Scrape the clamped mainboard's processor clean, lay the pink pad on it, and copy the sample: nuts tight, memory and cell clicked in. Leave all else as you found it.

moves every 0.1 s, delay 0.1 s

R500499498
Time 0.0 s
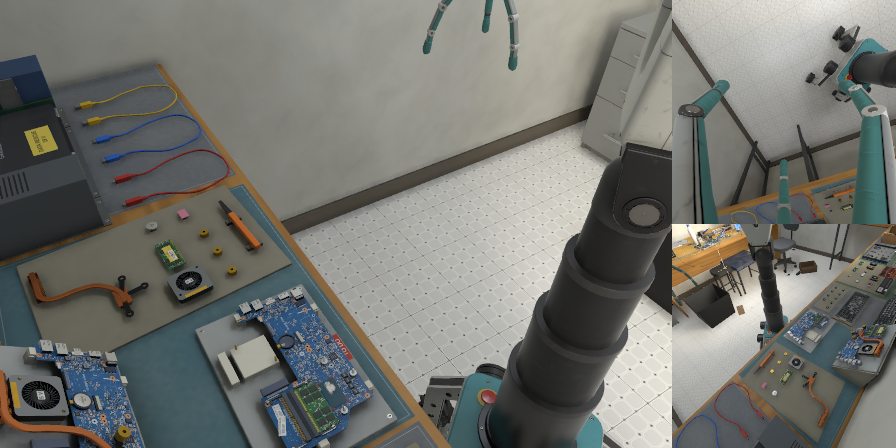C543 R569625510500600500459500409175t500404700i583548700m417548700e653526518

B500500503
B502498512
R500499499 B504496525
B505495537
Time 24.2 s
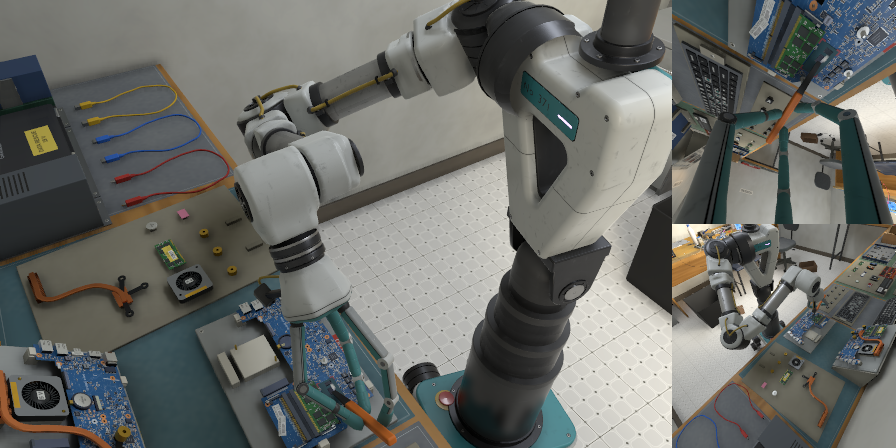C543 R508657330535579450585495552026t500491699i522511699m479512700e474634451

R498491507
R495492514
R493496517
R493501516
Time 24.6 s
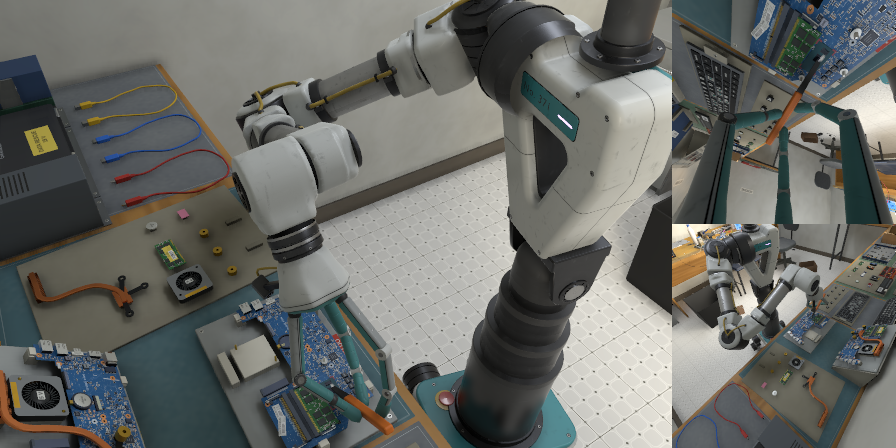C543 R507655332535579450585495552026t500491699i522511700m479512700e473632452

R495506511
R498508504
R502507498
R505504493
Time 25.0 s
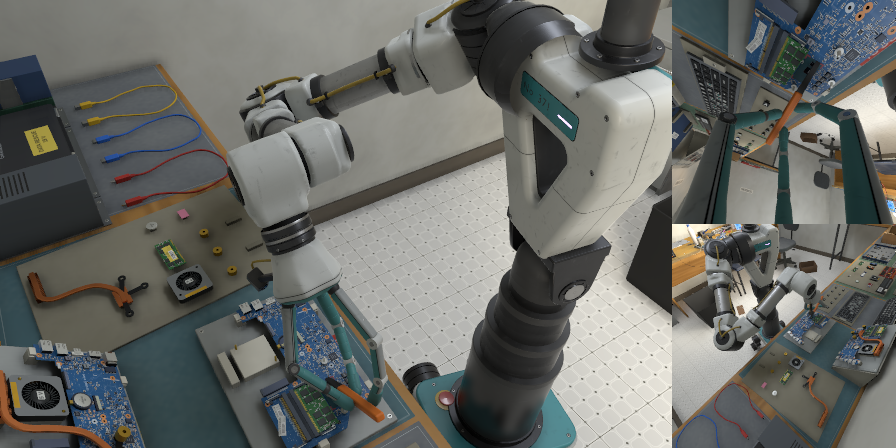C543 R505657336535579450585495552026t500491699i522511700m479512700e474633457

R506501491
R507500490
R507500489
R507500489
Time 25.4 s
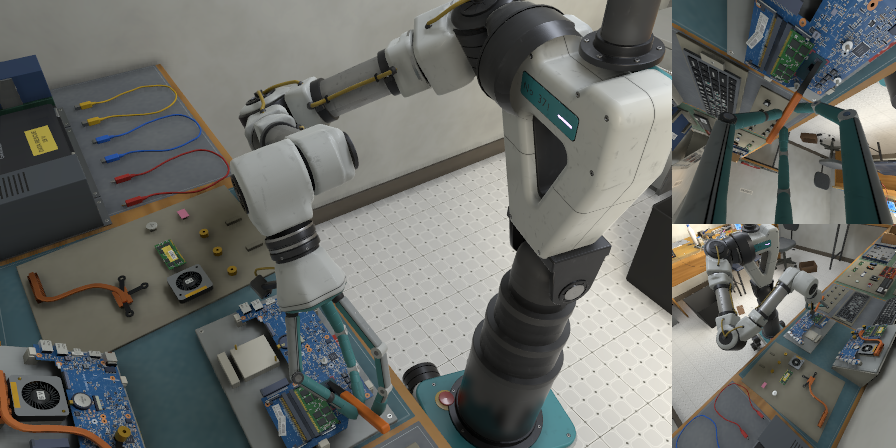C543 R506658334535579450585495552026t500491699i522511699m479512700e474633455

R507500489
R506499490
R504495494
R502491499
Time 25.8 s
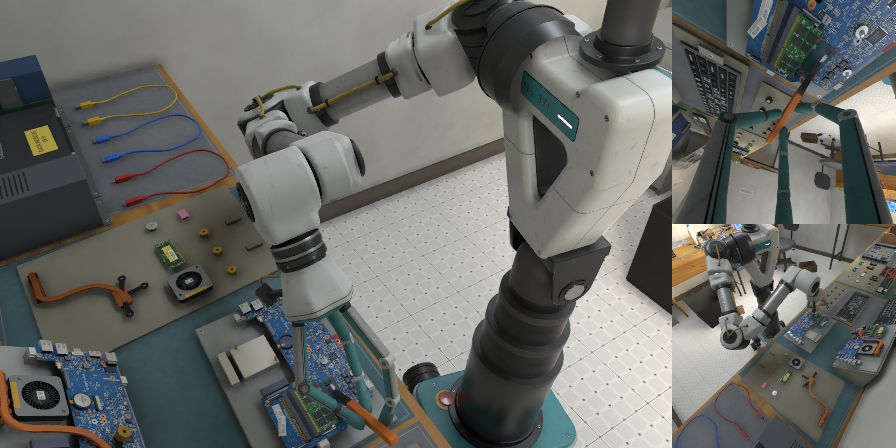C543 R508658331535579450585495552026t500491699i522511699m479512700e474634451

R498490507
R495492513
R492497517
R492502516
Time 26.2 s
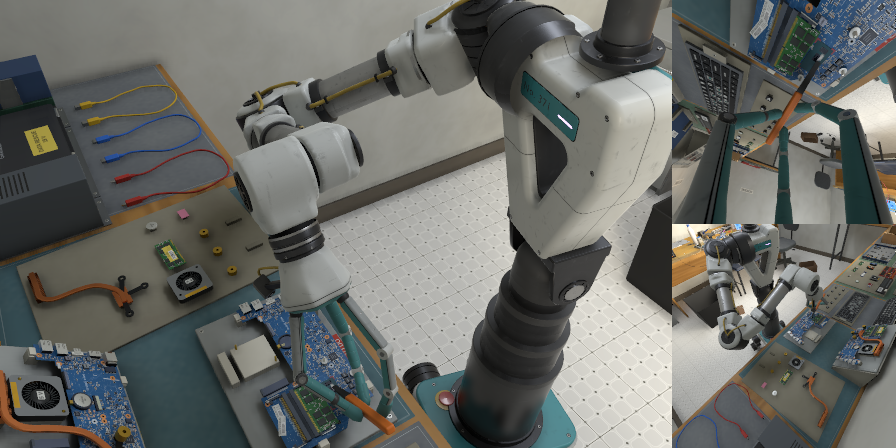C543 R507655333535579450585495552026t500491699i522511700m479512700e473632452

R495507511
R498509504
R502507498
R504504493
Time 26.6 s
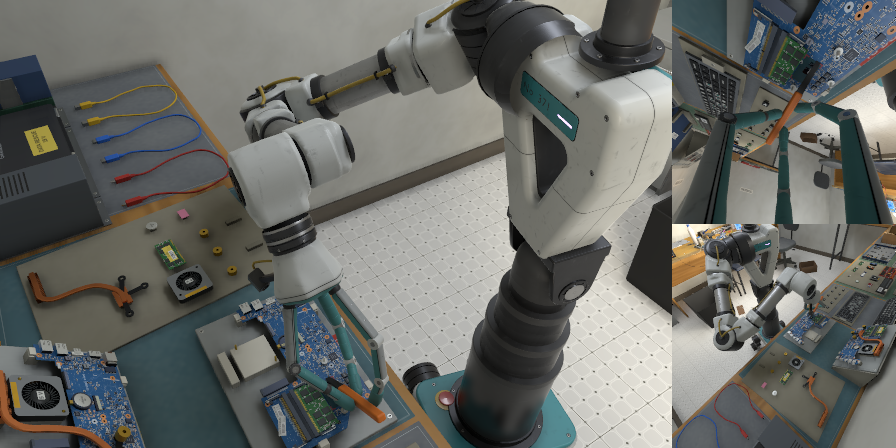C543 R505657336535579450585495552026t500491699i522511700m479512700e474633457

R506501491
R507500490
R508500489
R507500489
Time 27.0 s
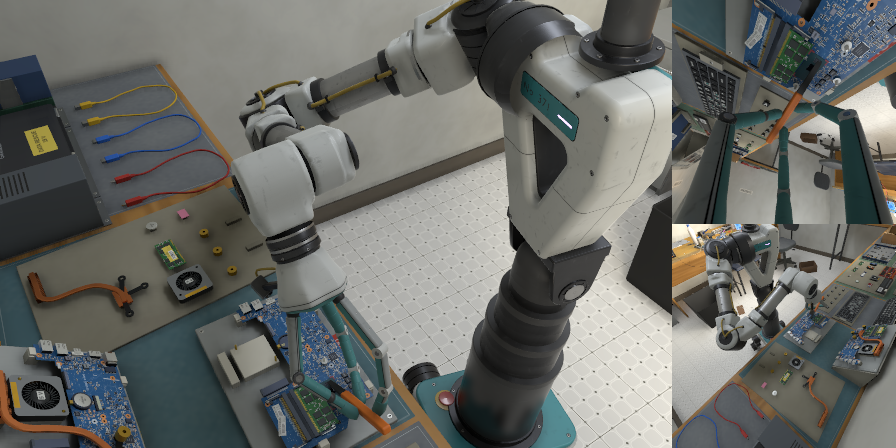C543 R507658334535579450585495552026t500491699i522511699m478512700e474633455

R507500489
R506499490
R505499493
hold
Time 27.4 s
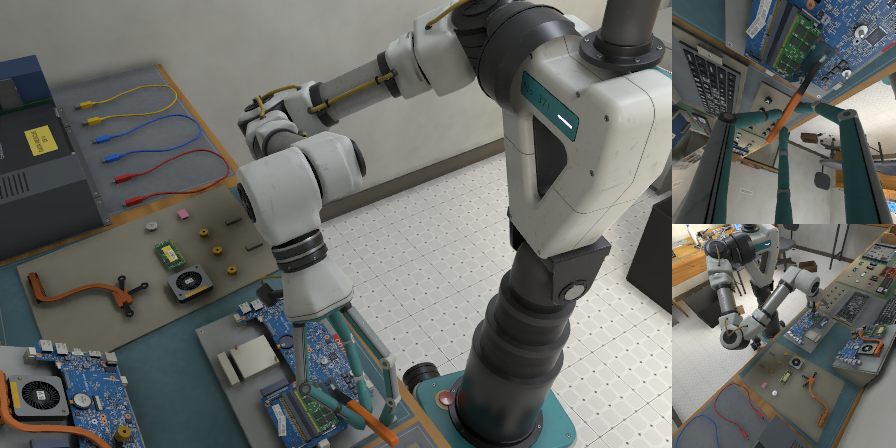C543 R508658331535579450585495552026t500491699i522511699m478512700e474634451

R502500498
hold
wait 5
R502494499
R502488499
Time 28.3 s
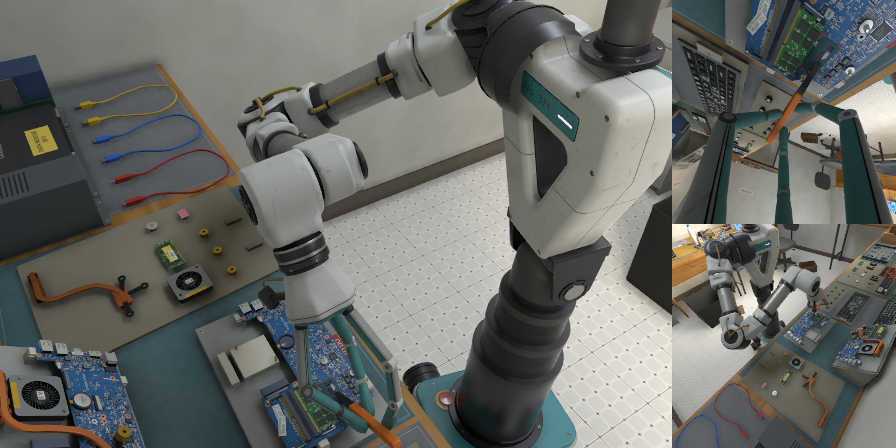C543 R509658330535579450585495552026t500491699i522511699m478512700e474634450

R502485498
R501487499
R501491499
hold
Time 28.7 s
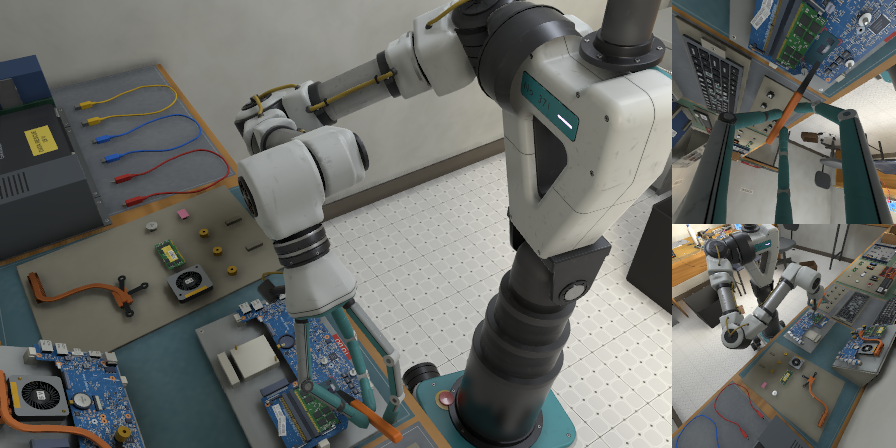C543 R509655330535579450585495552026t500491699i522511700m479512700e473632449

hold
hold
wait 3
R495499507497501498500
R489499514494502497500
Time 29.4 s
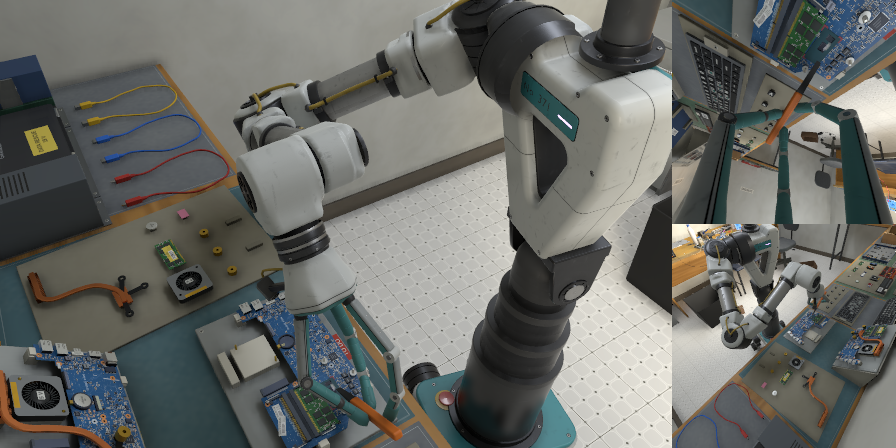C543 R509653330535579450585495552026t500491699i522511700m479512700e473632449

R486502519494501497500
R488505518
R493509511
R498510504
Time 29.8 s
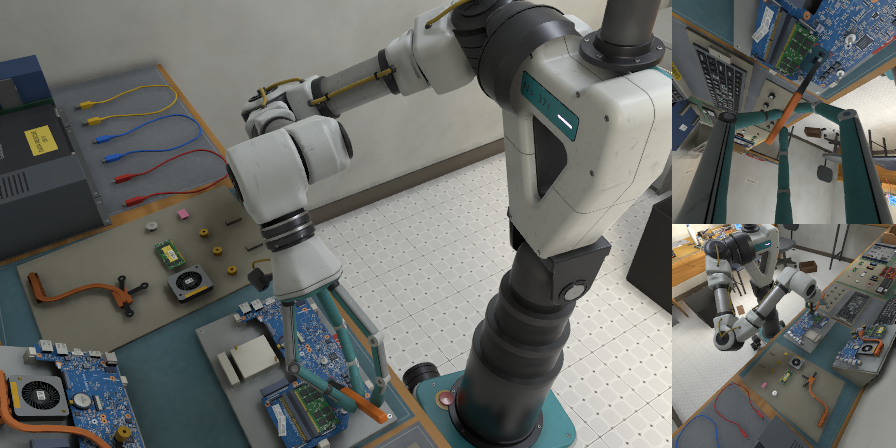C543 R506653334537575446586495551026t500491699i522511700m479512700e475634459

R502508498
R505504493
R507501490
R507500489
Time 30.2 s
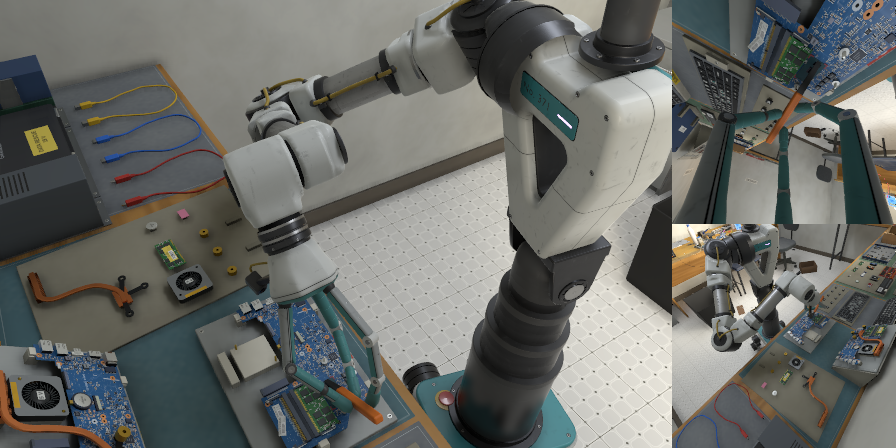C543 R505657335537575445586495552026t500491699i522511700m479512700e476635460

R507500489
R507500490
R507499490
R506499490
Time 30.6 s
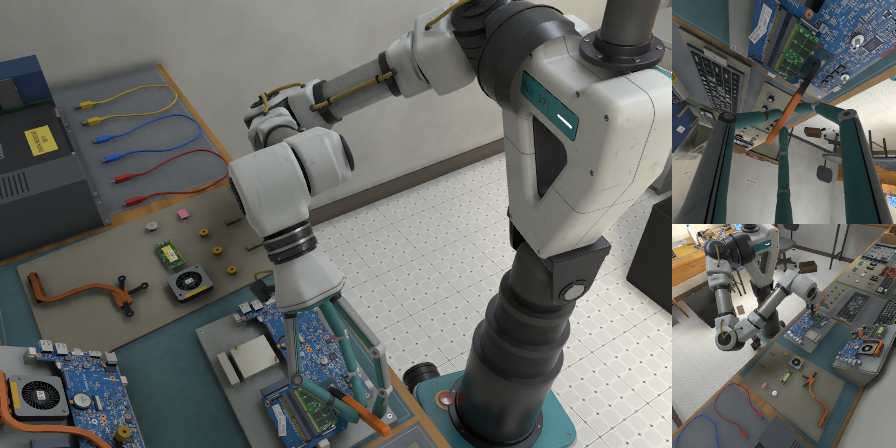C543 R507657332537575445586495552026t500491699i522511699m478512700e476636456

R504496493
R502493499
R500491508
R497492515
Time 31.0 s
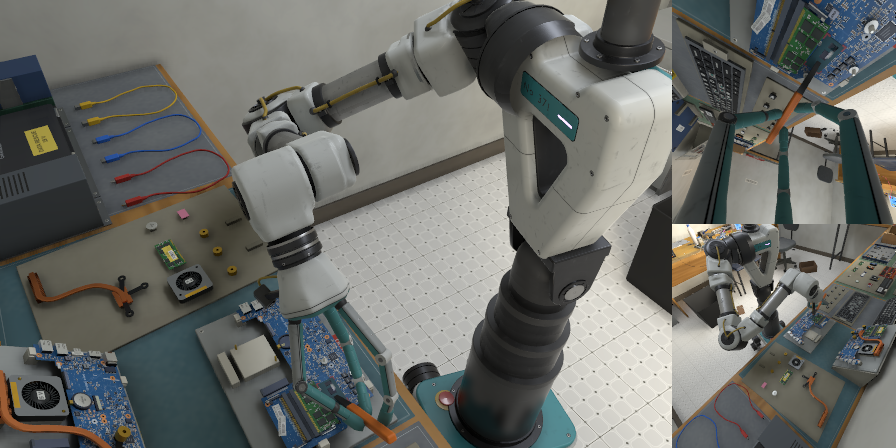C543 R508656330537575445586495552026t500491699i522511700m479512700e475636454

R495496518
R494500517
R496506512
R499509505
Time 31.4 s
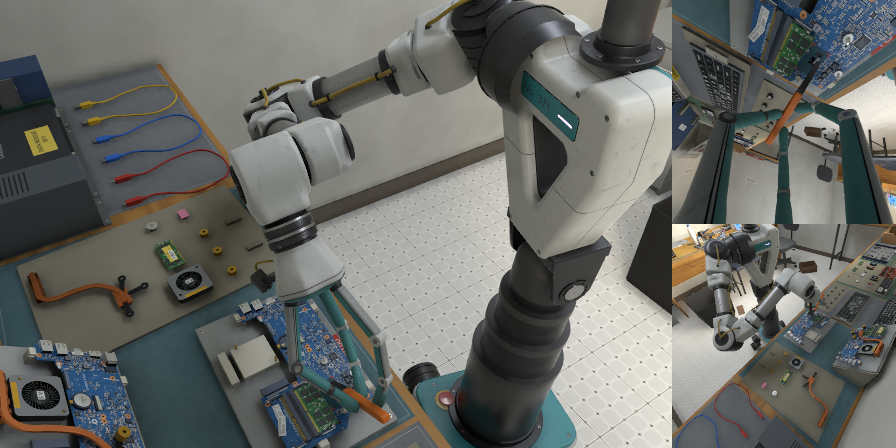C543 R506654335537575445586495551026t500491699i522511700m479512700e475635459

R502507498
R505504493
R506501490
R507500489
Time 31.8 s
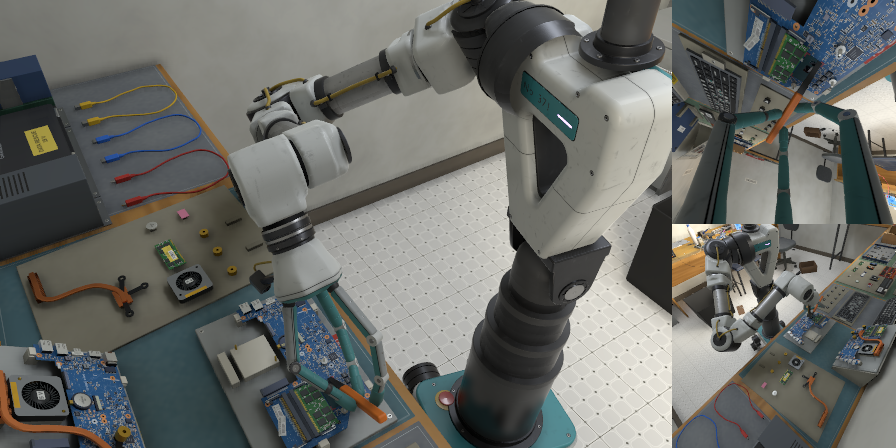C543 R506657336537575445586495552026t500491699i522511699m478512700e476636461

R507500489
R507500489
R507499489
R506499490
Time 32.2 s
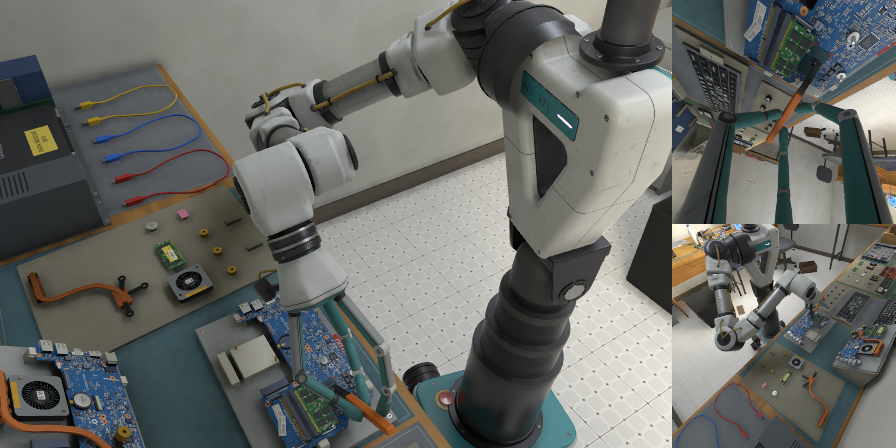C543 R508657332537575445586495552026t500491699i522511699m478512700e476636457

R504495494
R502492499
R498491507
R494493513
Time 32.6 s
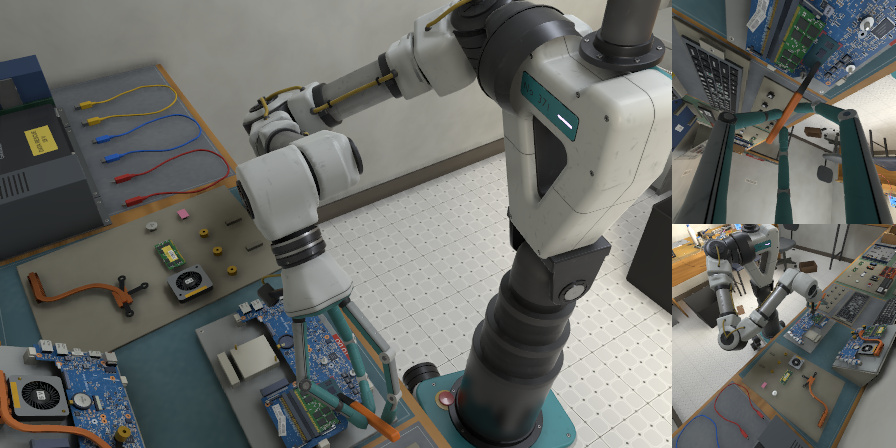C543 R509656330537575445586495552026t500491699i522511700m478512700e475636454

R491497517
R491501516
R495506511
R499508504
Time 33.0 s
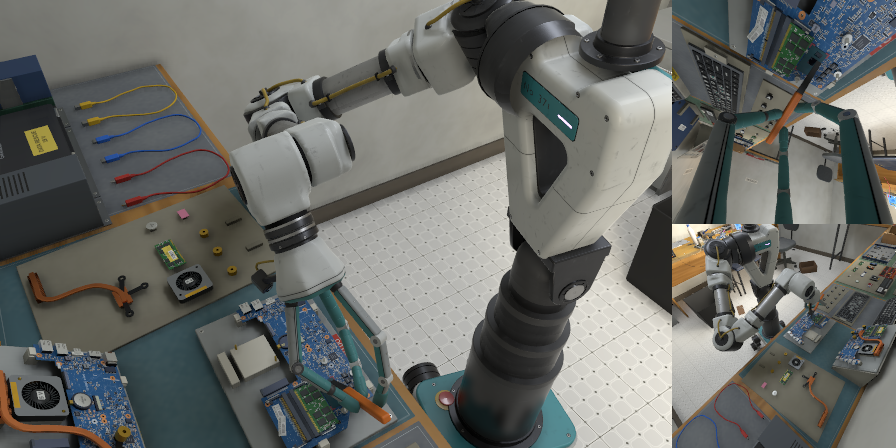C543 R506655335537575445586495551026t500491699i522511700m479512700e476635459

R503507498
R505504493
R506501491
R507500489
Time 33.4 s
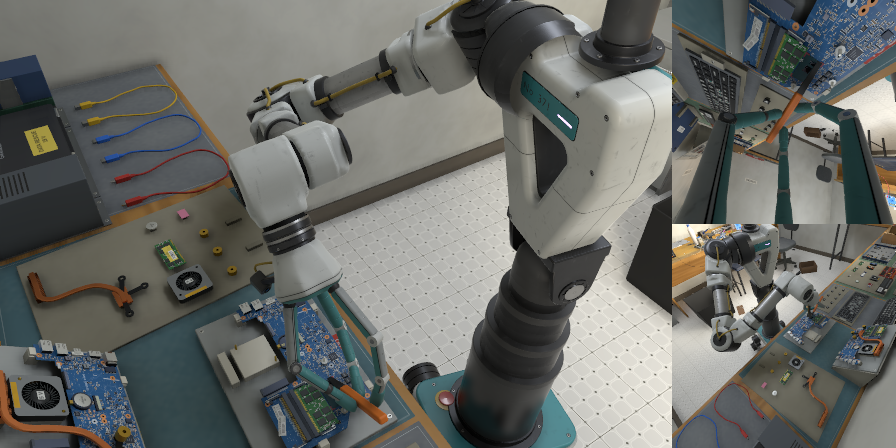C543 R506657336537575445586495552026t500491699i522511699m478512700e476636461

R507500489
R507500489
R507500489
R506498490
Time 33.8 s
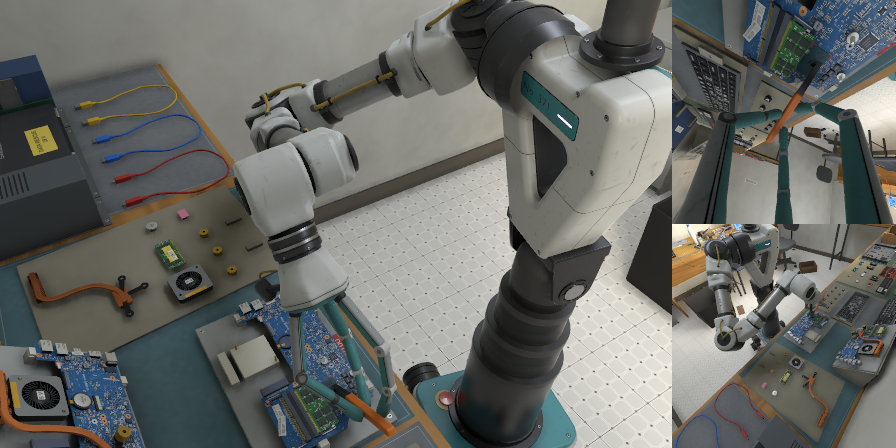C543 R508657333537575446586495552026t500491699i522511699m478512700e476636457

R505493492
R504488495
R503486497
R502488499
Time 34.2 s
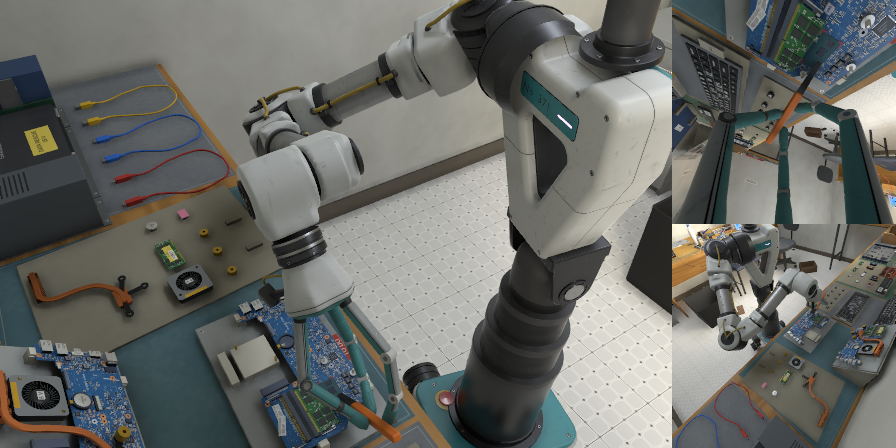C543 R509656330537575445586495552026t500491699i522511700m478512700e475636454

R501492499
R501495499
hold
R501498500
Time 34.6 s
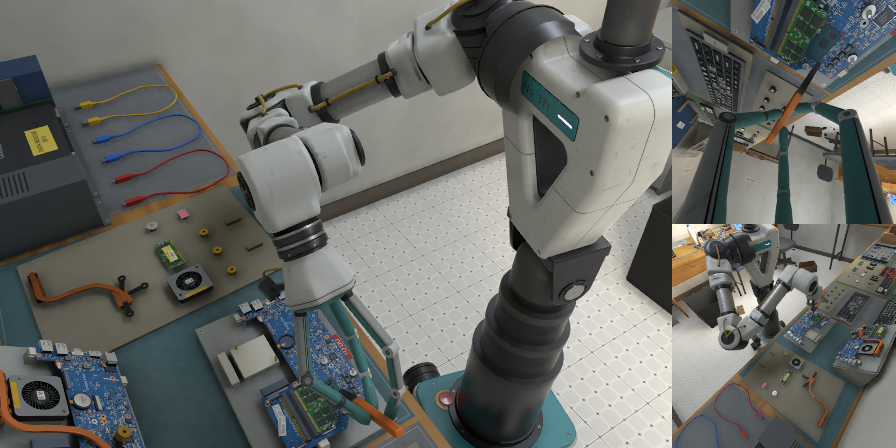C543 R510653330537575445586495552026t500491699i522511700m478512700e474634453

hold
hold
hold
R500487501
R498477506501500501500
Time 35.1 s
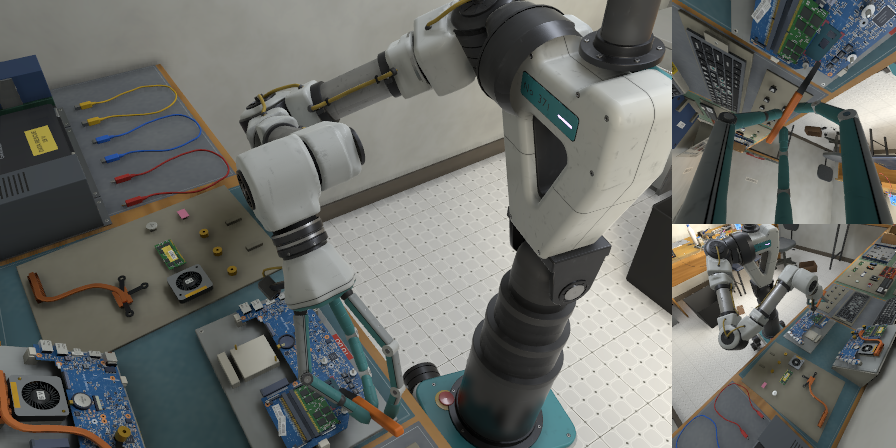C543 R510653330537575445586495552026t500491699i522511700m478512700e474634453

R489477523503500502500
R480486541506500504500
R472495557507499506500
R469501564508498507500
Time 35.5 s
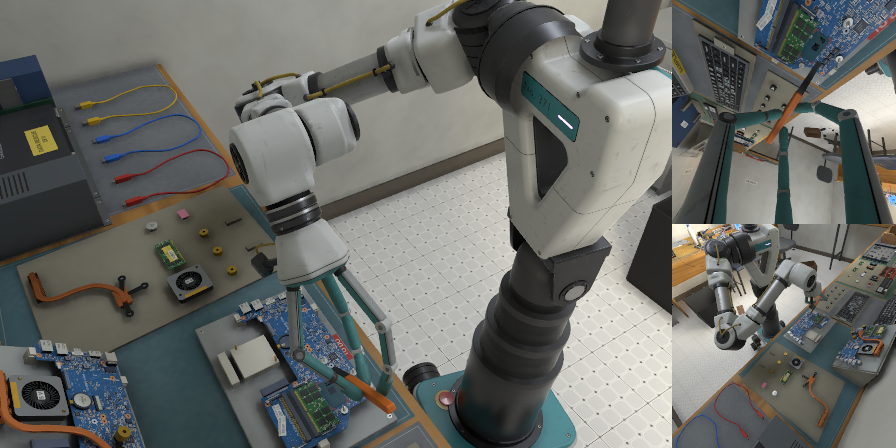C543 R506647336535577447586496551026t500491699i522511700m478512700e472629457

R467504566509498507500
R467505566509498506500
R467506566509498506500
R467506567509498507500
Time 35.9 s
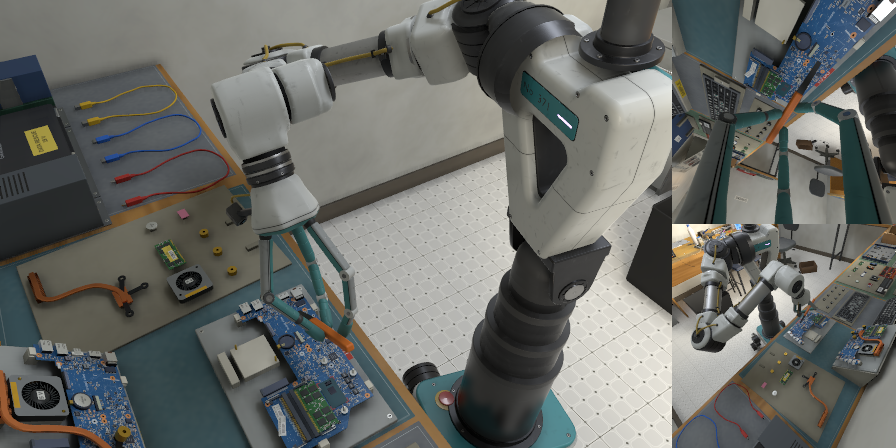C543 R495648358530584455585497552026t500491699i522511700m478512700e474622475

R468506567510499507500
R467505566510499507500
R467505566510498507500
R467505566509498507500
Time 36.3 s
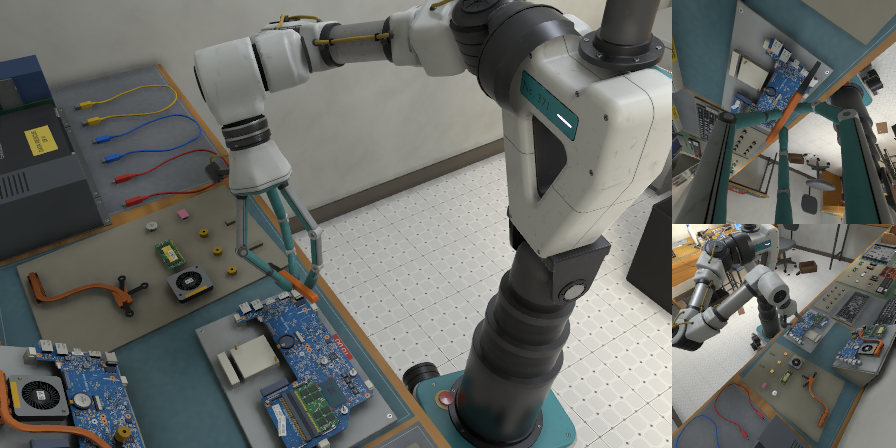C543 R485651378525589463585499553026t500491699i522511700m478512700e480616492

R467506567509498507500
R468506567510499507500
R467506567510499507500
R468507565510498506500
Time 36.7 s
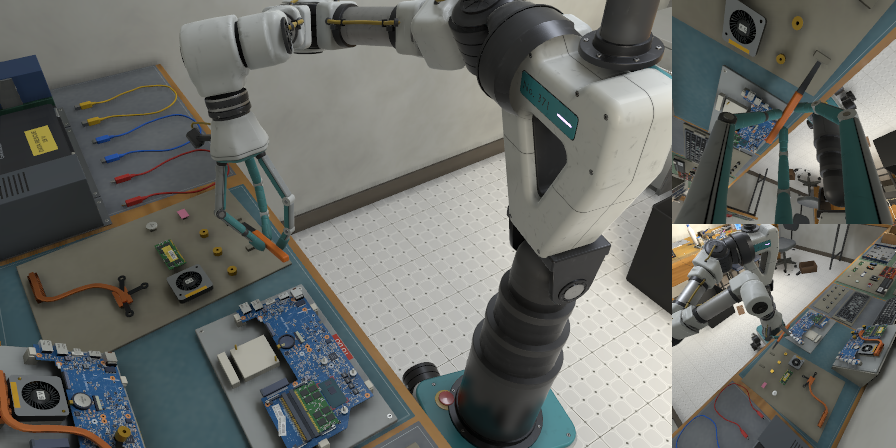C543 R471654404518595473584500555026t500491699i522511700m478512700e489610506

R471514559509498506500
R475523550507499505500
R484532533505499504500
R492537518
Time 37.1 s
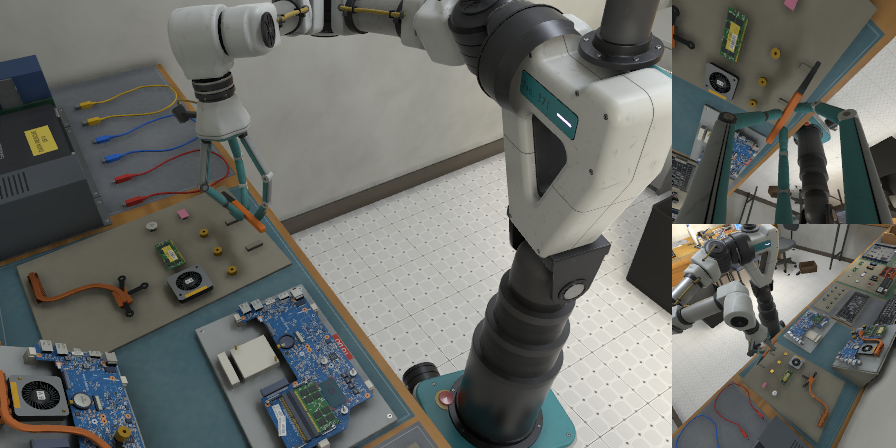C543 R462657423512598482583500556026t500491699i522511700m478512700e497606515

R498533507
R500525502
R501514500
hold
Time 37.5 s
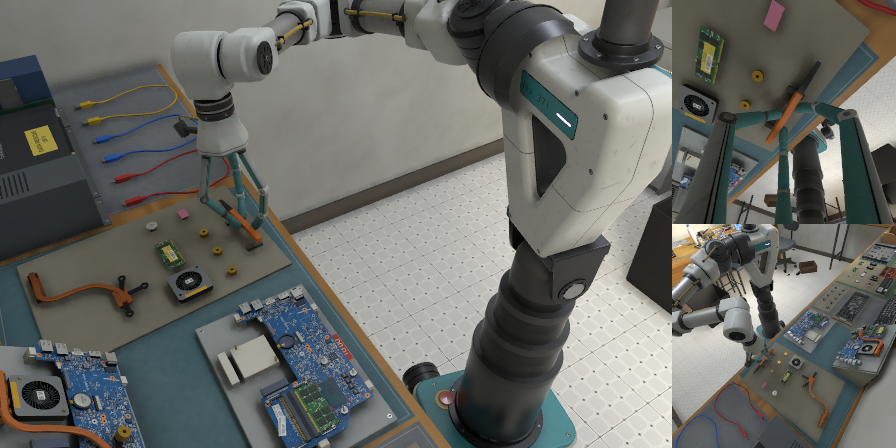C543 R458669430510598485582500557026t500491699i522511700m478512700e500608517

hold
Ri500502500m501501500
Ri500504501m501502500
Ri500505501m502502500
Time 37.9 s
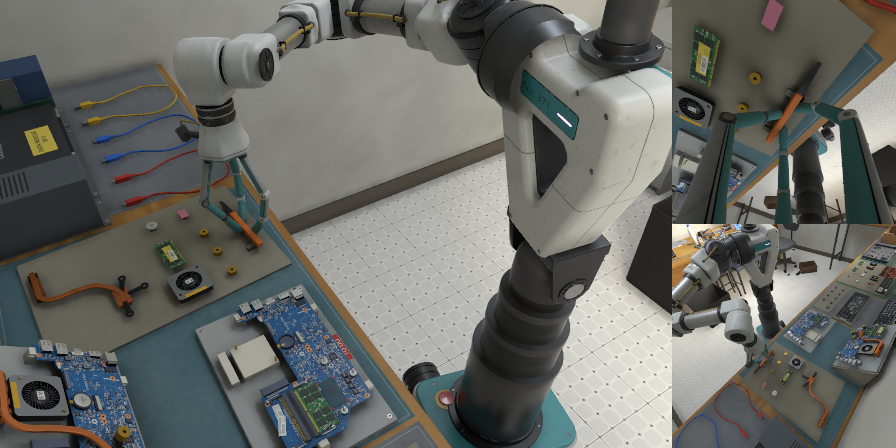C543 R458671430510598486582500557026t500491699i521511699m478512700e500609517

Rt500494499i499501500m502497499
Rt500496499i499497500m502492498
Rt500496498i499492499m502489497
R501499499t500492500i500490498m500496499
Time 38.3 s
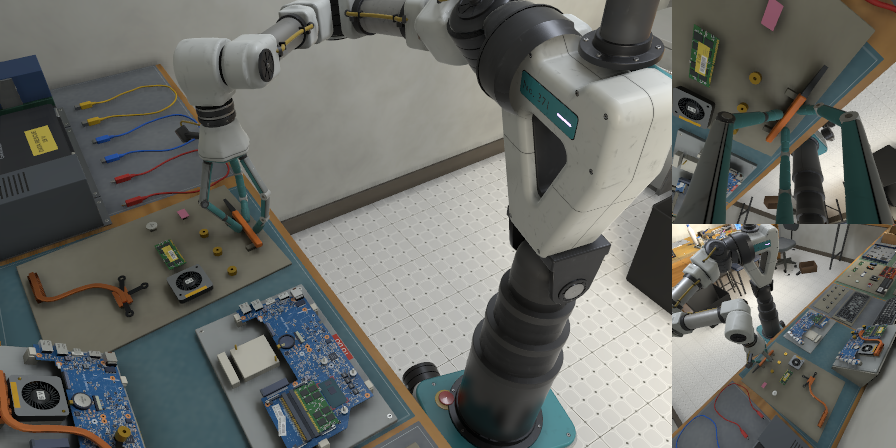C543 R458671430510598485582500557027t500490697i521516700m480513699e500609517

Rt500490502i500489498m499500501
Rt500487503m498505502
Ri501500500m499504501
Rt500497500i501507501
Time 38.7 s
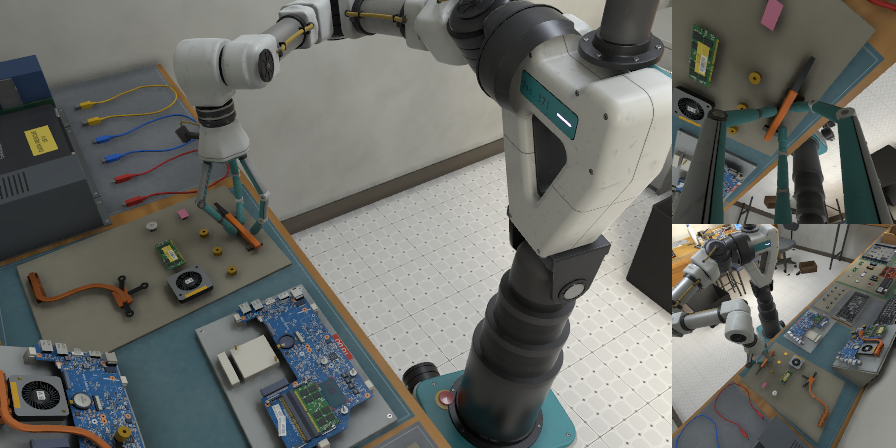C543 R458671430510598485582500557031t500479699i521504698m479510699e500609517

Rt500502500i501508502
Rt500503500i501510502
Rt500502500i502510502
Ri501506501
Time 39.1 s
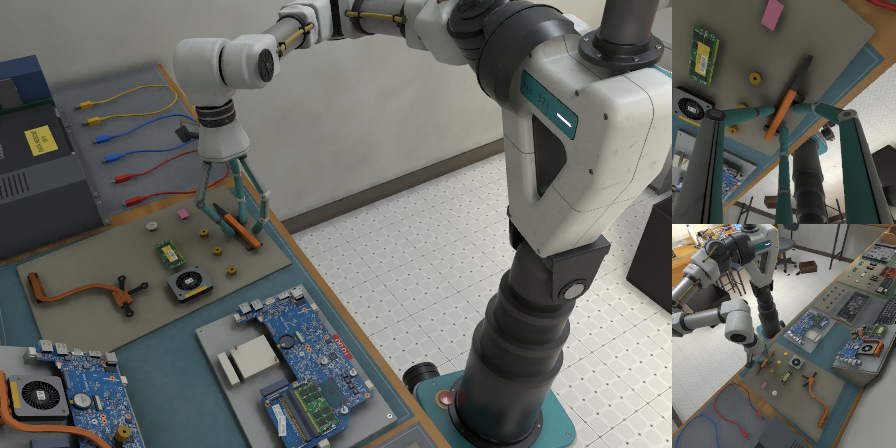C543 R458671430510598485582500557035t500477699i521512700m479513699e500609517

Ri502502501
Ri502497500
R501498499501501500500t500485495i514503492m487507493
R497492500501506499500t500488478i509501477m492504478
R492486502503514499500t500495469i503500469m497502469
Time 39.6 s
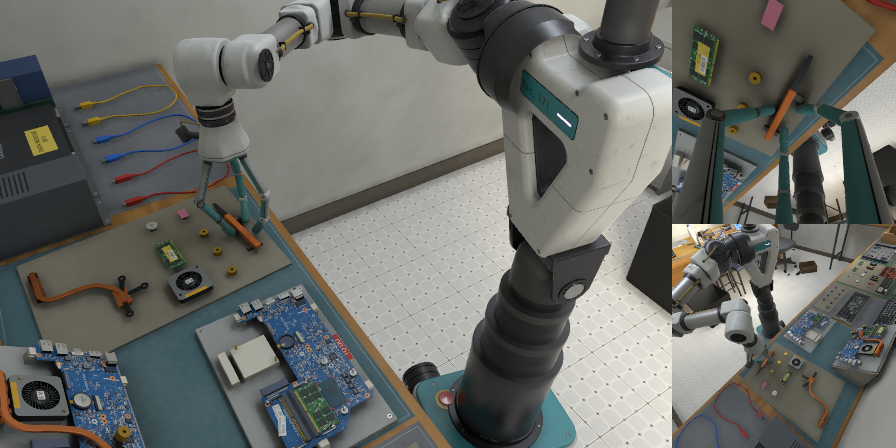C543 R458671430510598486582500557041t500475698i524515699m477514698e500609517

R482486506505529498500t500505476i495497477m504498477
R473491509508544498500t500505494i499499496m501499496
R465496512509556498500t500507497i492496496m508495497e489500491
R462498513510561498500t500500499i500500498m500500498
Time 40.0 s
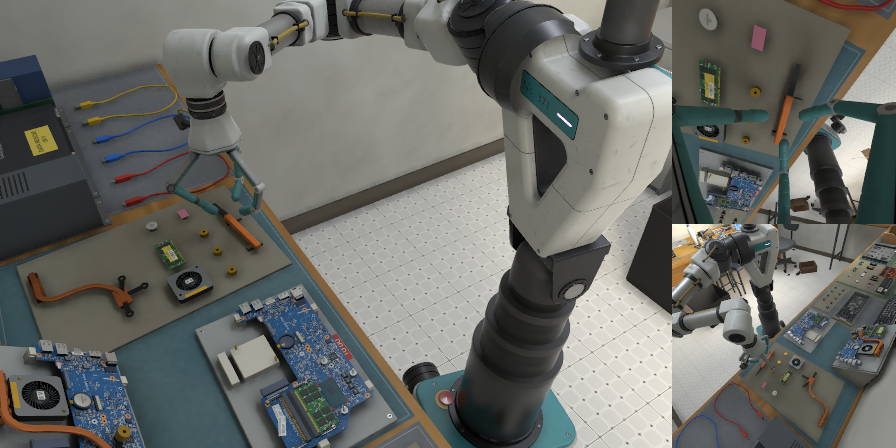C543 R453668431508599488595496532045t500472669i525514670m475515670e498609515

R461498514509563499500t500500497i499500496m501500496
R462499513509564500500t500502499i499499499m501500498
R462500513508562501500t500503500i498499500m502499500
R466502512507557502500
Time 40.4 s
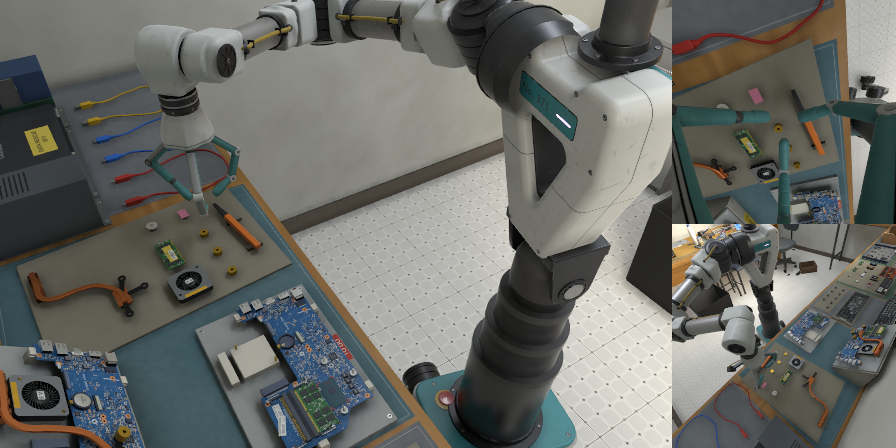C543 R440668436504600494593494463040t500474667i523513668m477513668e494610511

R475508509505543502500
R485514505503527502500
R493513502502514501500
hold
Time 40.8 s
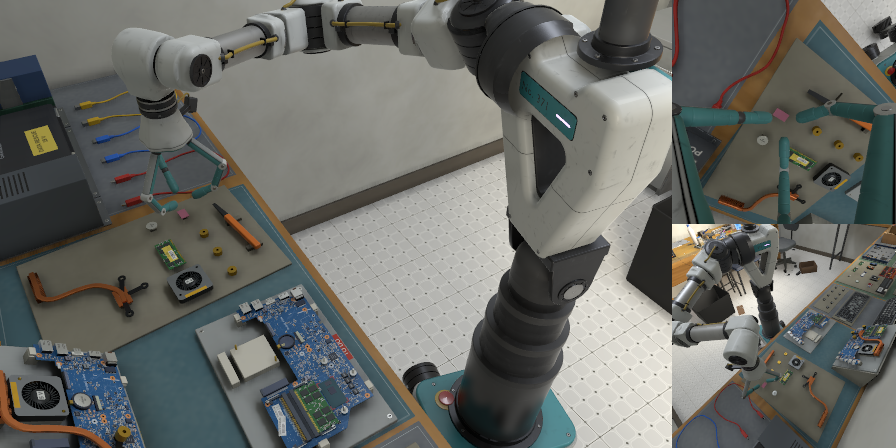C543 R430670440501600499563499422036t500476668i521512668m479512668e491612507

R500502500
hold
hold
hold
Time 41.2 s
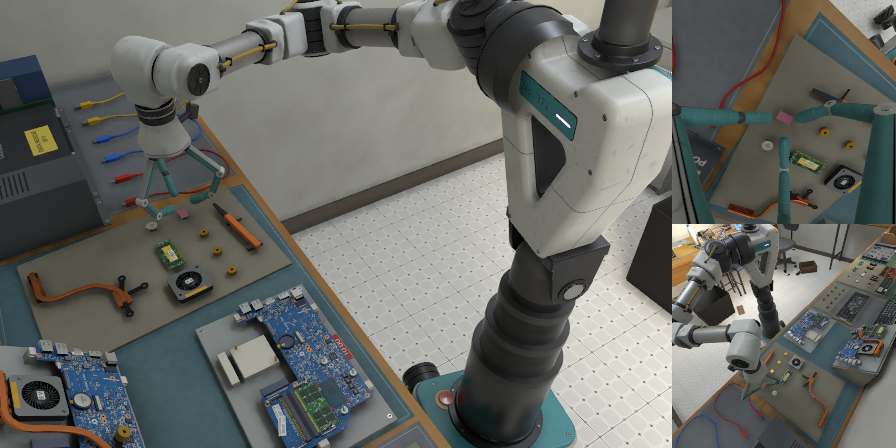C543 R429672440501600500556500417036t500476668i521512668m479512668e491613507

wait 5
R501507499500499501500t500505500i496497500m504497500
R501515499t500507496i492495496m508495496
R501519499t500502500i498499500m502499500
R500516499500499500500t500505498i495497498m505497498
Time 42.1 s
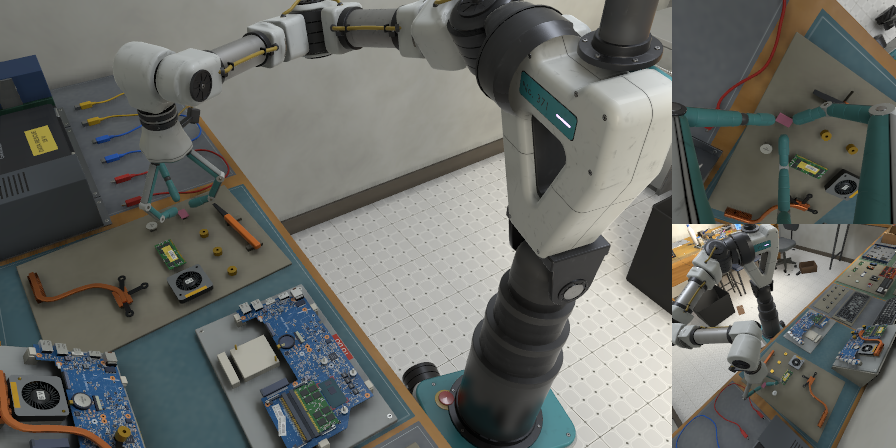C543 R429675440500600500557500418027t500480667i517510667m483510667e491614507

Rt500499502i501501502m499501502
R501504499
hold
hold
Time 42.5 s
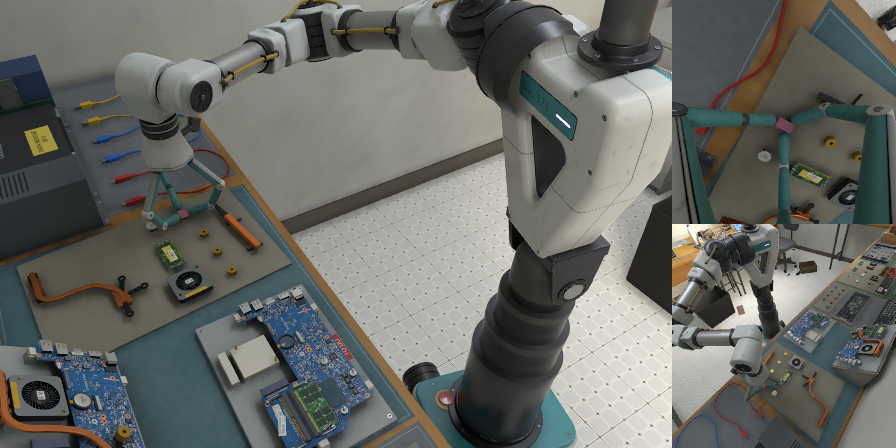C543 R429679440500600500558500418024t500481667i516509667m484509667e491615507

hold
Rt500503500i498499500m502498500
Rt500505500i496498500m504497500
hold
Rt500505500i496498500m504498500
Rt500505500i496498500m504498500
